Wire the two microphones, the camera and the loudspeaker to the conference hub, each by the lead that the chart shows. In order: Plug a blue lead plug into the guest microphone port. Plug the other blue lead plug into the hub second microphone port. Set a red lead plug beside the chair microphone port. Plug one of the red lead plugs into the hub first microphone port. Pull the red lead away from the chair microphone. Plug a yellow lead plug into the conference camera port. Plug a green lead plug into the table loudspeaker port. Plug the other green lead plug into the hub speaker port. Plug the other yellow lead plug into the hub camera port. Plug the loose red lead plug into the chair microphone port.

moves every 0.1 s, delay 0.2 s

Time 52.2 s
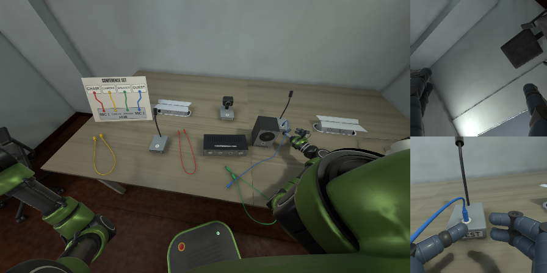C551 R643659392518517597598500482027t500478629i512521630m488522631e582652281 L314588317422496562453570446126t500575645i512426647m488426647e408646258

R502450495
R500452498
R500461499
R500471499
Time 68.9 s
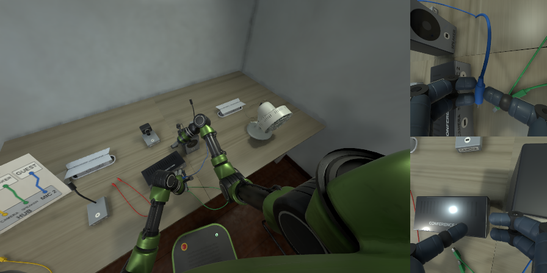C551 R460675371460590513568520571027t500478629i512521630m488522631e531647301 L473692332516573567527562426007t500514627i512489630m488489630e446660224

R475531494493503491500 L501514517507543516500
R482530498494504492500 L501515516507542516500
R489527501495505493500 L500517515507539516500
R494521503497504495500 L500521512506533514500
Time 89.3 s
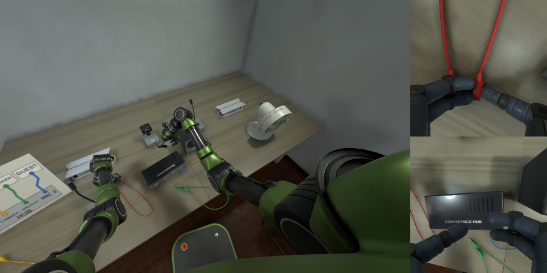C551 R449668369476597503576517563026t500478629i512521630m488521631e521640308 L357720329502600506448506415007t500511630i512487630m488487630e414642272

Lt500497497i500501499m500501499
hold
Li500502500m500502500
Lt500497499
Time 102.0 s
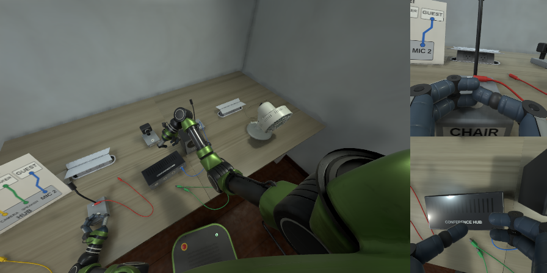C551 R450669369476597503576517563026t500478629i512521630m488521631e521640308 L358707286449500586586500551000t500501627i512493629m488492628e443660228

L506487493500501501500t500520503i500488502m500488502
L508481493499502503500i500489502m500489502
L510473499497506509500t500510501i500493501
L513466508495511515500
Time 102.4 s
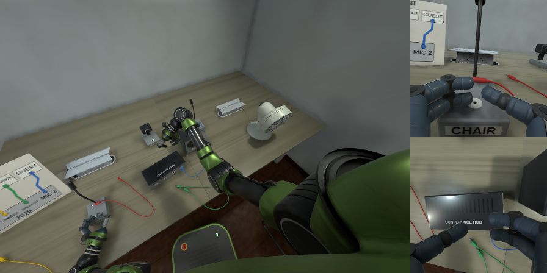C551 R450669369476597503576517563026t500478629i512521630m488521631e521640308 L359704284450500587587502550019t500518629i512482630m488482630e446660228

L515462522492517523500
L518463533489522529500
L520468541486525533500
L521473544484526535500
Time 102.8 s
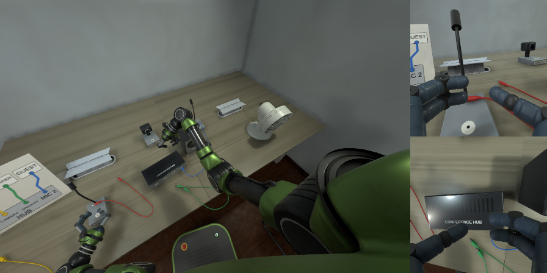C551 R450668369476597503576517563026t500478629i512521630m488521631e521640308 L364691291467498594591528532026t500522630i512479631m488479631e448660228

L521481544482527536500
L519488542480526537500
L515496539478525537500
L511502537477524537500
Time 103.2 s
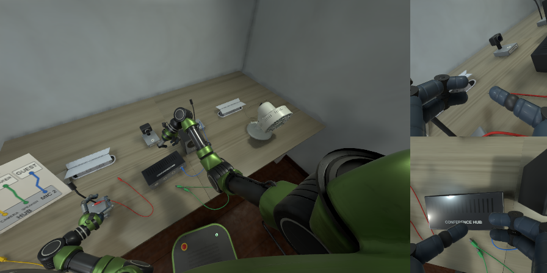C551 R450668369476597503576517563026t500478629i512521630m488521631e521640308 L372684306497512599573568494026t500522630i512479631m488479631e444660228

L505508535476523536500
L499513534475522535500
L492517534473522534500
L488520533471522533500
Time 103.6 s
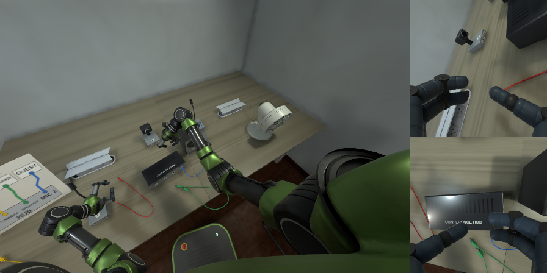C551 R450668368476597503576517563026t500478629i512521630m488521631e521640307 L375688319513543589530584455026t500522630i512479631m488479631e436659234

L484522532469522530500
L482523530466522528500
L482522527464522524500
L484520524462521520500
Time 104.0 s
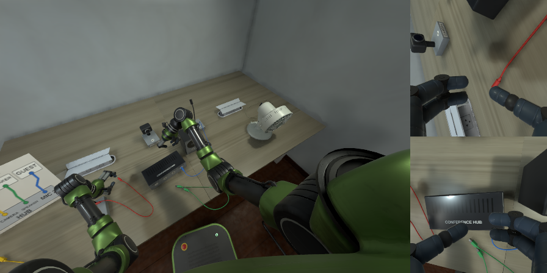C551 R450668368476597503576517563026t500478629i512521630m488521631e522640307 L370697331512577563483564425026t500522630i512479631m488479631e426655248

L488515518463519515500
L492511512466516511500
L495506506474512507500
L498503502482508504500
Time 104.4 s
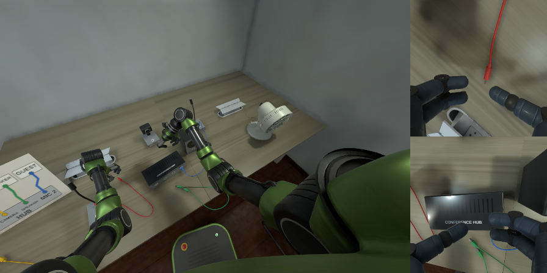C551 R450669368476597503576517563026t500478629i512521630m488521631e522640307 L364704337505598520453520414026t500522630i512479631m488479631e419645269

L500500500490504502500
hold
L501499499
hold
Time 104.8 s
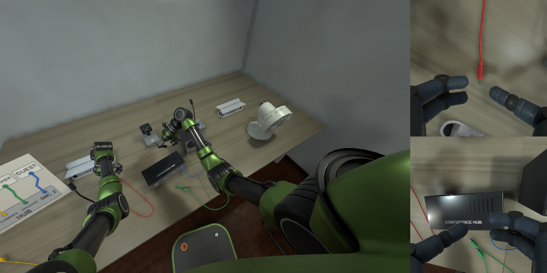C551 R450668368476597503576517563026t500478629i512521630m488521631e522640307 L364705337502600503446504416026t500522630i512479631m488479631e417640276

hold
L501505499
L501511498501499500500
L501521498
L502528498
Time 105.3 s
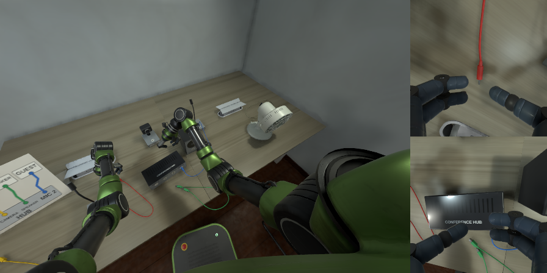C551 R450668368476597503576517563026t500478629i512521630m488521631e522640307 L364706337502600503447504416026t500522630i512479631m488479631e417640277

L502529499501499501500
L502526499
L501520499
L501515499
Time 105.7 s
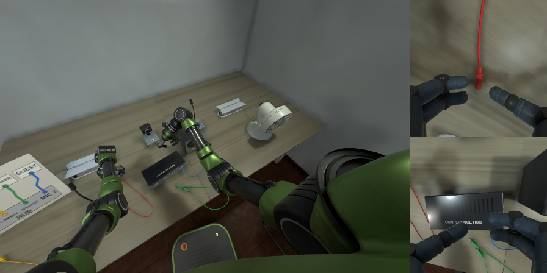C551 R450668368476597503576517563026t500478629i512521630m488521631e522640307 L364716337502600504448505415026t500522630i512479631m488479631e416639278

L501511499500500500500
L501507499
L502507499
Lt500498502i500504500m500504500
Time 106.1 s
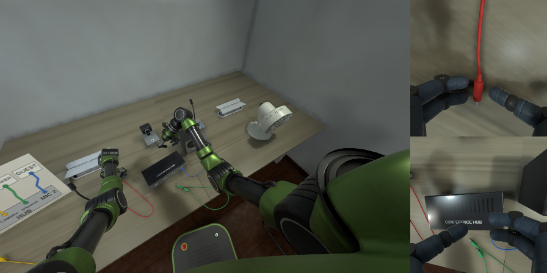C551 R450668368476597503576517563026t500478629i512521630m488521631e521640307 L363721337501600504448504415025t500521628i512479631m488479631e414637280

Lt500498502i500505500m500505500
Li500505500m500505500
Lt500498503i500505500m500505500
Li500505500m500505500
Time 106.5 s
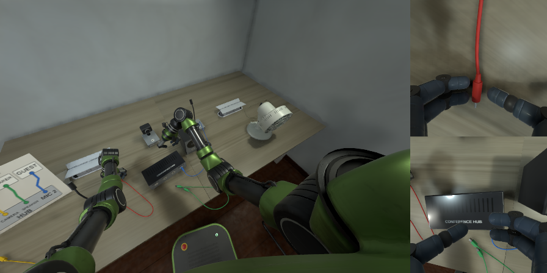C551 R450668369476597503576517563026t500478629i512521630m488521631e521640308 L363721338501600504448504415018t500518627i512482630m488483631e414636281

Lt500498503i500505500m500505500
Lt500498502i500505500m500505500
Li500505500m500505500
Lt500502502i500501500m500501500
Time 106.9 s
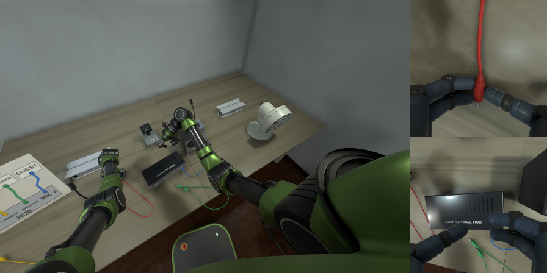C551 R450668369476597503576517563026t500478629i512521630m488521631e521640308 L363721338501600504448504415009t500514627i512488630m488488630e414636281

Lt500499500i500502498m500502498
Lt500496498i500503497m500504497
Li500504498
hold
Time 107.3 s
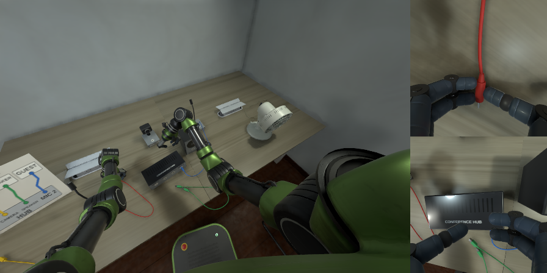C551 R450668368476597503576517563026t500478629i512521630m488521631e521640307 L363721338501600504448504415008t500514626i512489630m488489630e414636281

hold
hold
L502502498
L502501498
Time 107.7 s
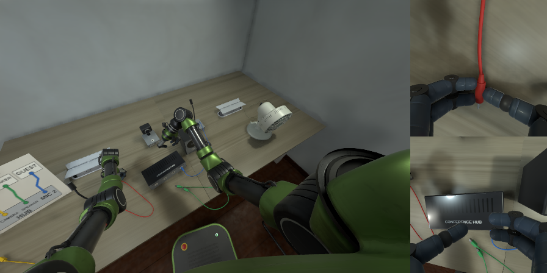C551 R450668368476597503576517563026t500478629i512521630m488521631e521640307 L363722338501600504448505415007t500513626i512490629m488490629e414636280

L502497498
L502491498
L502481498
L502472498t500495498
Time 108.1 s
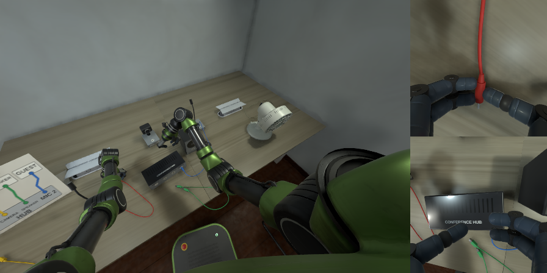C551 R450668368476597503576517563026t500478629i512521630m488521631e522640307 L364721337502600504448505415007t500514626i512490630m488490630e415637279

L501465498
L501463499
L501468499i500504498
L501477499
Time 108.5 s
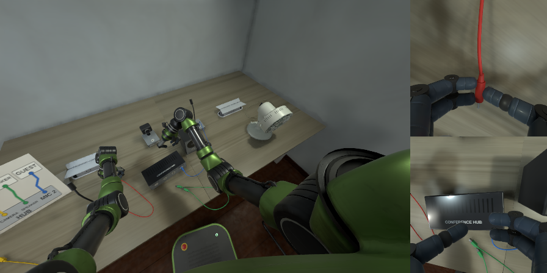C551 R450668368476597503576517563026t500478629i512521630m488521631e522640307 L364712337502600504448505415007t500513627i512489630m488490630e417640276

L501487499
hold
hold
hold
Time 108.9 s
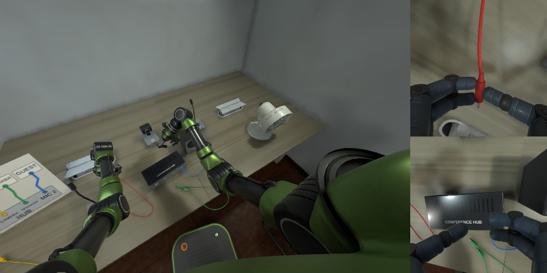C551 R450668368476597503576517563026t500478629i512521630m488521631e522640307 L364704337502600504448505415007t500513627i512489630m488490630e417641275

R498503497499503500500 L506498498501502500500
R495507494499506499500 L511497495503505501500
R489513490497513498500 L520495489505510502500
R485518487496518498500 L527493483506514502500
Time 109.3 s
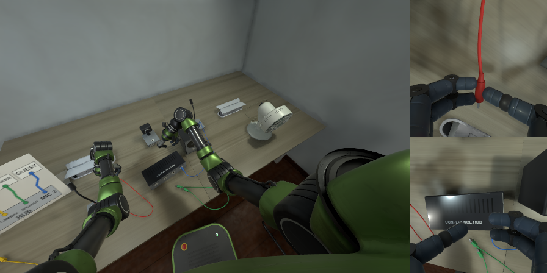C551 R449669368476597503577517562026t500478629i512521630m488521631e522640306 L365704336502600505447505415007t500513627i512489630m488490630e419642274

R479524483494525498500 L535490478507517503500
R475530480493529499500 L540489474508518503500
R472532478493531501500 L544488472507518502500
R472533478494530502500 L544488471506517501500
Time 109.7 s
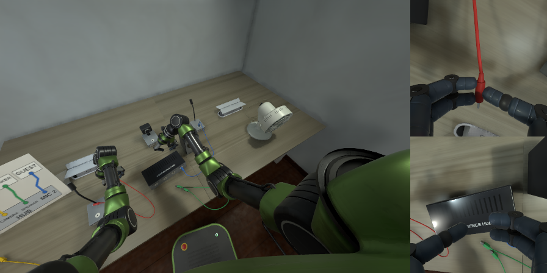C551 R443676363480598502590518540026t500478629i512521630m488521631e521643300 L374701331500599512433509427007t500513627i512489630m488490630e430653259

R474529480495527503500 L544489471505515499500
R478525483497523504500 L544490470504514497500
R484519487498517504500 L544491470504513496500
R490513491499512503500 L543493470503513495500
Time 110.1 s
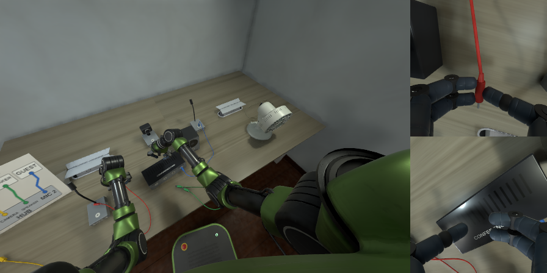C551 R433688356479598501598521505026t500478629i512521630m488521631e520647292 L390697321503598520419514443007t500513627i512489630m488490630e440658242

R495507495 L543495470503512494500
R499503497500503501500 L544497472502512492500
R500500499 L546500475502511491500
L547504478501510489500
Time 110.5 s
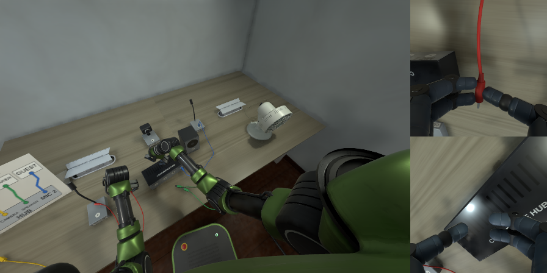C551 R429692354476597503597524491026t500478629i512521630m488521631e521648290 L405695311512597523412521457007t500513627i512489630m488490630e447660227

L547509483500508487500
L546513488499507486500
L545518496499504484500
L542522503500501482500
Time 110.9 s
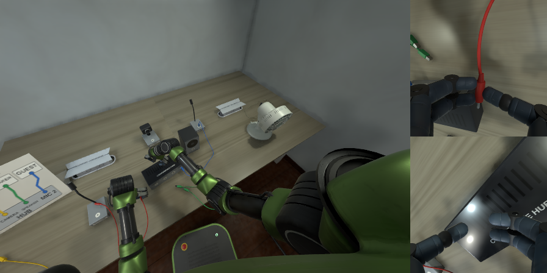C551 R429693354476597503597524491026t500478629i512521630m488521631e521649290 L422697303527594521412533467007t500513627i512489630m488490630e450659217

L534524512501495480500
L525524520503489480500
L514521525504485483500
L505518526504483486500
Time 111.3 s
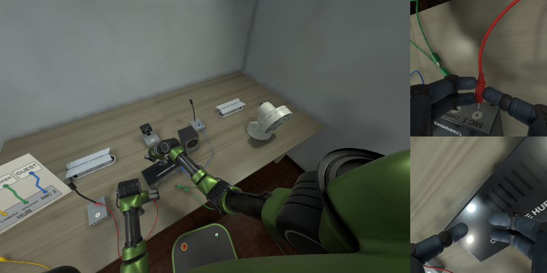C551 R429693354476597503597524491026t500478629i512521630m488521631e521648290 L436705305547586522421552467007t500513627i512490630m488490630e450659218

L499512522503485490500
L497508516502488493500
hold
L500501503
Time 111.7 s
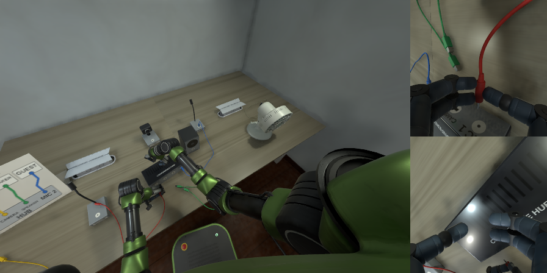C551 R429693354476597503597524491026t500478629i512521630m488521631e521648290 L439711314555576535439565456007t500513627i512490630m488490630e449659222

hold
hold
hold
R500505500 L499499501t500495498i500505498m500504500
R499512500 L496498503501499501500
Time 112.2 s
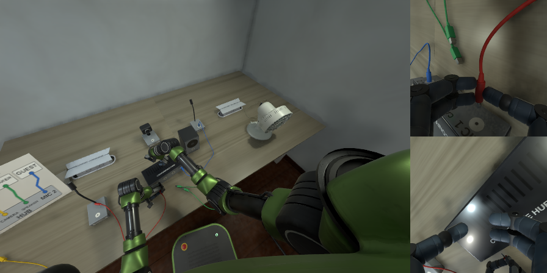C551 R429693354476597503597524491026t500478629i512521630m488521631e521649290 L438712316555574537442567454007t500513627i512490630m488490630e449660222

R499519500 L494498505
R499522500 L493497506501499502500t500494497m500505497
R499521500500501500500 L493497506501499502500
R499517500 L493498507501499502500
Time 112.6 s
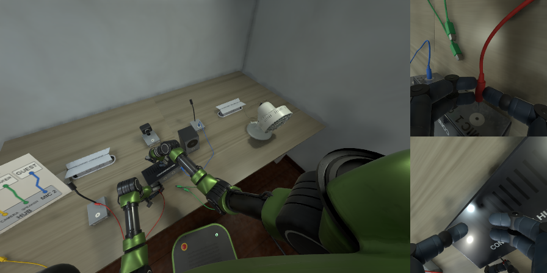C551 R428698354476597503597524491026t500478629i512521630m488521631e520648290 L436711318554575539441566454006t500513627i512490630m488490631e448660224

R500513499 L495500507501499501500
R501510499 L497503507
R501508499 L499504507
Ri500501502 L498503507
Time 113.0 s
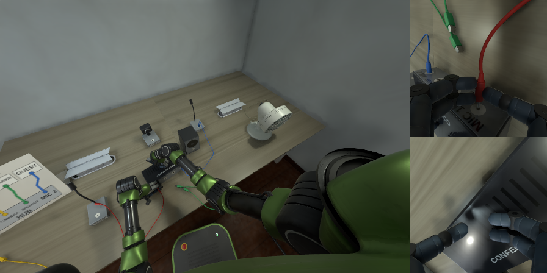C551 R427703354476597503597524490025t500478629i512520629m488520629e520648291 L434711320553575540441566454006t500513627i512490630m488490631e447660226

Rm500502502 L497501506
L496500505
hold
Ri500502503m500503503
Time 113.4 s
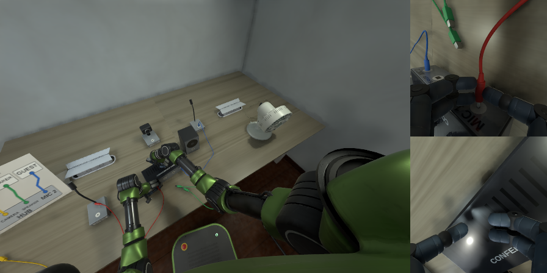C551 R427703355477597503597523490025t500478629i512520629m488520629e519648291 L433712323553575540441566454006t500513627i512490630m488490631e446660229

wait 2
Ri500502504m500503504 L497499503t500491496i500508496m500507497
Rm500504504 L495499504500501499500t500491495i500508495m500508496
Ri500503504 L496500505t500491495
Li500509495
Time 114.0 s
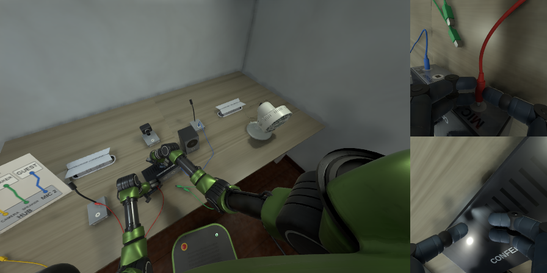C551 R427703355477597503597523490025t500478629i512520630m488520630e519648292 L432712323553575540441566454006t500512627i512490630m488490631e445660230

hold
Rm500505504 L499498503
L498498502
Ri500504504 L497498501
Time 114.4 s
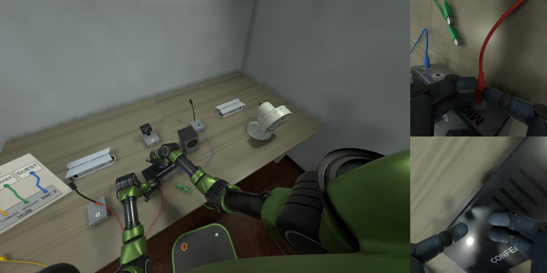C551 R427703355477597503597524490025t500478629i512520630m488520630e519648292 L432712324553575540441567454005t500512627i512490630m488490631e445660231

L497500501
Rm500505504 L498501501
L500500500
Ri500504503m500506503 L502500499
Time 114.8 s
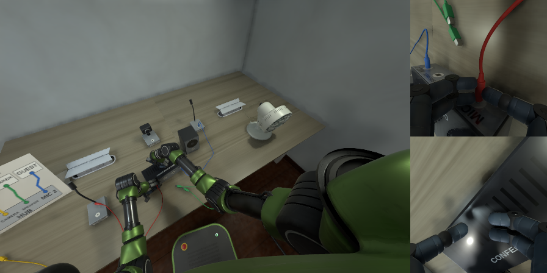C551 R427703355477597503597524490026t500478629i512521631m488520630e519648292 L431712324554575540441567455005t500512627i512490630m488490631e445660230

L502500498
hold
hold
Rm500505504
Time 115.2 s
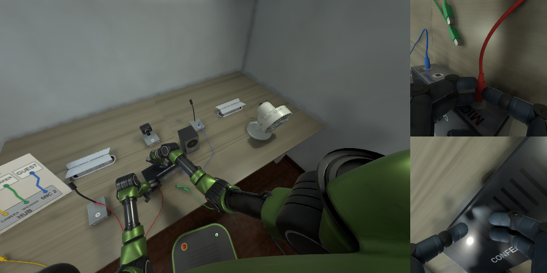C551 R427702355477597503597524489026t500478629i512522631m488521630e519648291 L432712323553575540441567455005t500512627i512490630m488490631e446660230

hold
Lt500493496i500506497m500507496
Lt500498499i500502499m500502499
Lt500501500i500499500m500499500
Lt500502500i500498500m500498500
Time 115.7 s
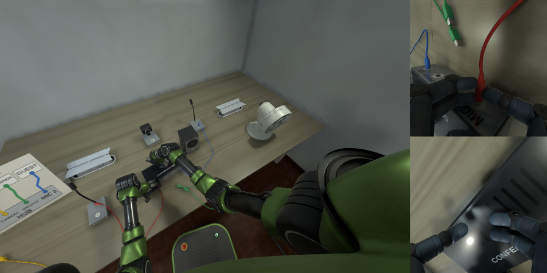C551 R427702355477597503597523489026t500478629i512522631m488521630e519648291 L432712323553575540441567455006t500513627i512490631m488489631e446660230

Lt500503500i500497500m500497500
Lt500504500i500496500m500496500
Lt500506501i500493500m500493500
Lt500504502
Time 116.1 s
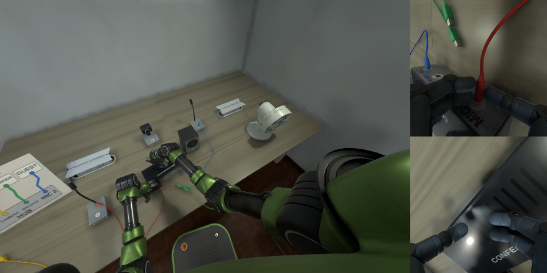C551 R427702355477597503597524490026t500478629i512521631m488521630e519648291 L432712323554575540441567454013t500516627i512487631m488486631e446660230

hold
Lm500499499
hold
L501500500502498501500
L502500499503496502500
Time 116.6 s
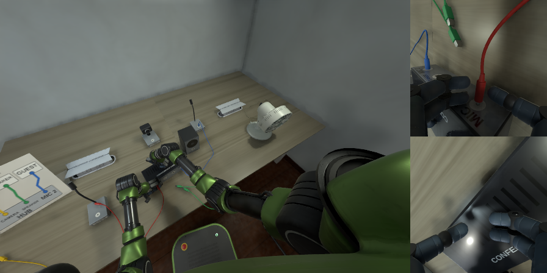C551 R427702355477597503597524490026t500478629i512521631m488521630e519648291 L432712323554575540441567454022t500520629i512481631m488481631e446660229

L503501498506493503500
Ri500503503 L503501497507492504500
Rm500506504 L503502497507492504500
L502501498506494503500
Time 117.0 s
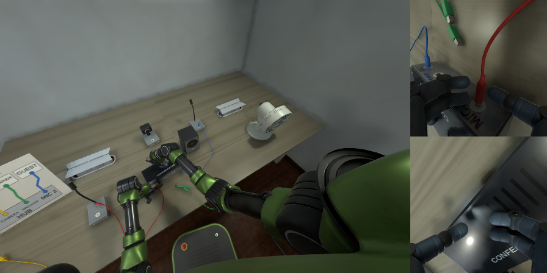C551 R427702355477597503597524490026t500478629i512521631m488521630e519648291 L433712323548574547442567454022t500520629i512481631m488481630e448660224

L501501499504496502500
hold
hold
hold
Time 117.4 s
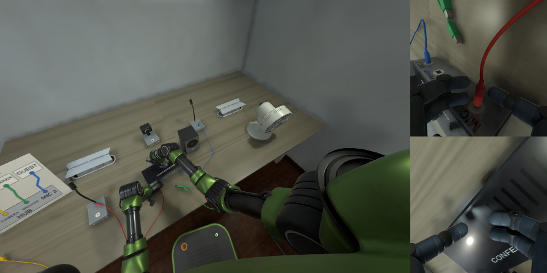C551 R427702355477597503597524490026t500478629i512521631m488521630e519648292 L433713322543572554442568455022t500520629i512481631m488481630e449659220

hold
hold
L500501500
hold
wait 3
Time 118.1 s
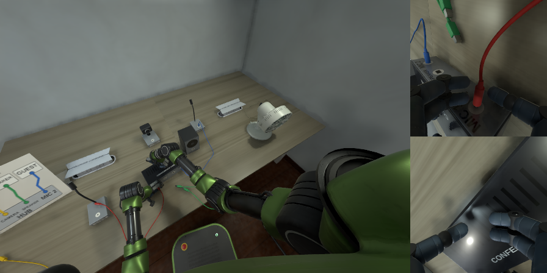C551 R427702355477597503597524490026t500478629i512521631m488521630e519648291 L433713322543572554442568455022t500520629i512481631m488481630e449659219

L501499501t500496500i500504500m500504500
L501499501499500500500t500495500i500505500m500505500
Lt500495500i500505500
Lt500495500i500505500m500505500
Lt500495500i500505500m500505500
Lt500495500i500505500m500505500
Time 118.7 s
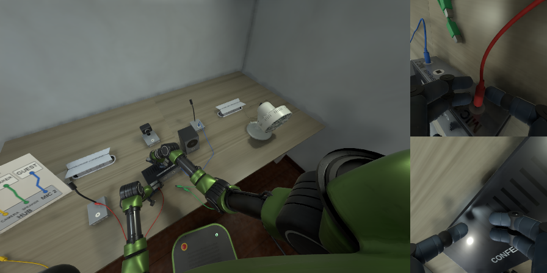C551 R427702355477597503597524490026t500478629i512521631m488521630e519648291 L433713323543573554442568454013t500515629i512486631m488486630e449659220

Lt500501500i500505500m500499500
Ri500502503 Lt500497498i500502499m500502499
Lt500492495i500504497m500505497
Rm500507504 Lt500488492i500506495m500508495
